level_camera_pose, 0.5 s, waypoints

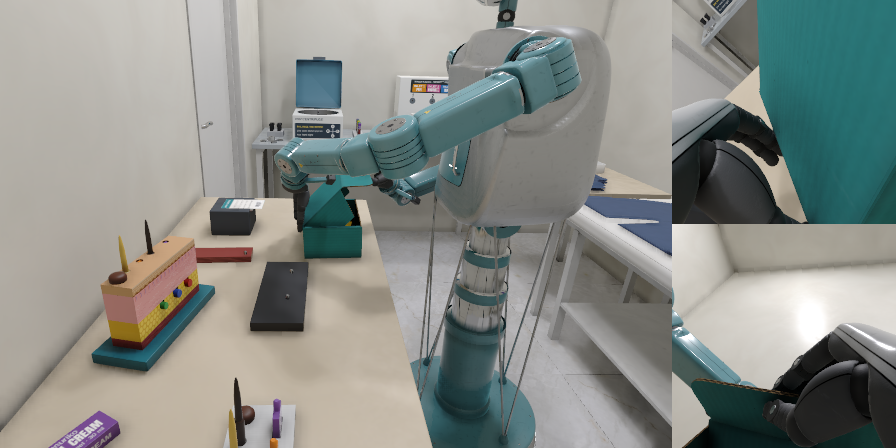R 79 305 1096, -64 8 -76, -14 -99 1, 0, tips 18 44 122, 20 56 126, 5 57 126. L -83 419 1059, 0 100 0, 9 0 -100, 70, tips 13 -5 124, 19 -90 125, 5 -89 125. Base. Camera 1293, 1 37 93, 100 -3 0
R520576524436508424486401501000t500500500i500500500m500500500 L479605515500600500509500400070t500500500i500500500m500500500 B500500500

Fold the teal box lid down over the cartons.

R517582524431498427503400500000t501523488i499479491m500488494 L480605515500600500508500400069t504500500i503502500
